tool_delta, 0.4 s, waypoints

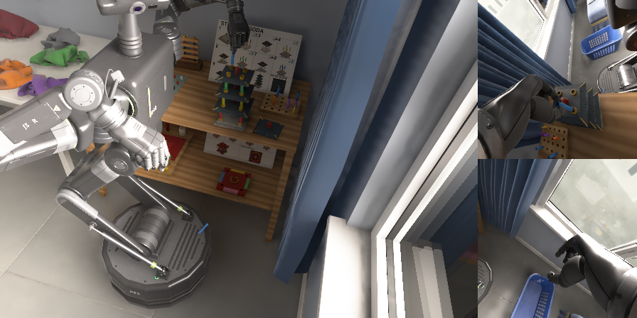R -159 597 572, 0 100 -1, 99 -1 -16, 23, tips 15 20 125, 15 73 125, 7 44 74, -10 40 66, -22 39 59. L 32 672 1302, 1 100 0, -25 1 97, 2, tips 15 -34 124, 16 -57 125, 7 -45 65, -10 -42 58, -22 -41 52. Base. Camera 1757, 6 70 71, 100 -8 0

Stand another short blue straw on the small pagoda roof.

R500500500500500500500t500500500i500500500m500500500r500500500l500500500 L500500515500500500498t501494498i501505498m500500500r500500500l501500501 B500500500
